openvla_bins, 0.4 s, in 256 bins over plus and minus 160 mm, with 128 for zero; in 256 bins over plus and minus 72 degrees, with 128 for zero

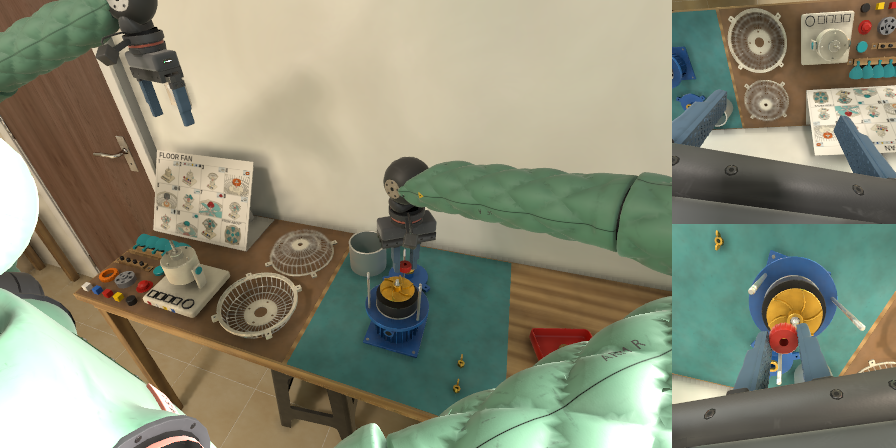R 150 88 800, 9 81 58, -98 16 -8, 27. L -338 -225 754, 8 80 59, -78 -32 54, 110. Base. Camera 1571, -8 -80 -59

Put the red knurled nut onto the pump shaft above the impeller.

122 144 148 128 127 128 35 129 128 127 128 128 128 255 128 128 128
